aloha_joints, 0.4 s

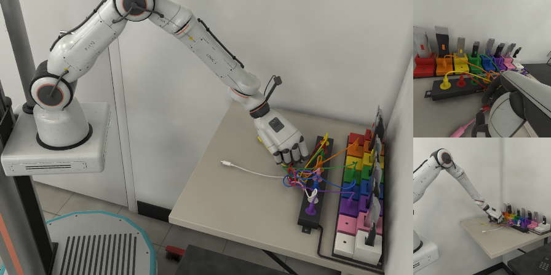R joints 0 38 99 -84 27 130, 785 -58 16, 33 18 -93, 49 -87 0, 13, tips 24 43 155, 25 92 156, 9 62 106, -14 58 94, -30 56 84. Torso joints 525. Base. Camera 392 -1119 919, 8 79 -61, 100 -9 2
[-0.003, 0.671, 1.730, -1.466, 0.466, 2.270, 0.10, 0.024, 0.043, 0.155, 0.025, 0.092, 0.156, 0.009, 0.062, 0.106, -0.014, 0.058, 0.094, -0.030, 0.056, 0.084, 0.525, 0.000, 0.000, 0.000]

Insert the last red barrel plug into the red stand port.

[0.036, 0.666, 1.751, -1.514, 0.434, 2.308, 0.09, 0.024, 0.043, 0.155, 0.025, 0.092, 0.156, 0.009, 0.062, 0.106, -0.014, 0.058, 0.094, -0.030, 0.056, 0.084, 0.525, 0.000, 0.000, 0.000]
